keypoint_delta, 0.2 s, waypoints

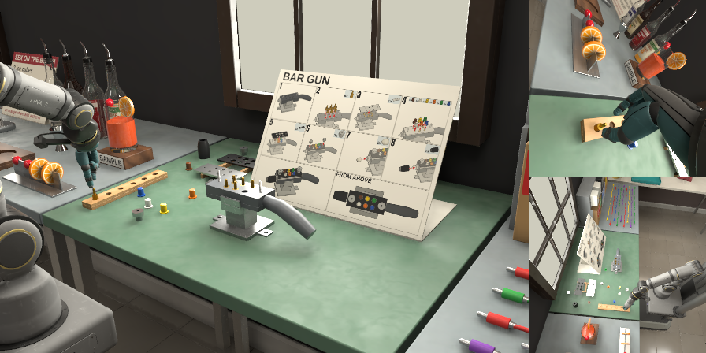R -410 441 1128, 0 100 0, -12 0 99, 16, tips 12 20 105, 12 59 105, 5 37 62. Base. Camera 1284, -2 37 93, 100 5 0

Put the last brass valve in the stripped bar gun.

R500509499500500507502500494t500506499i500497500m500500500 B500500500
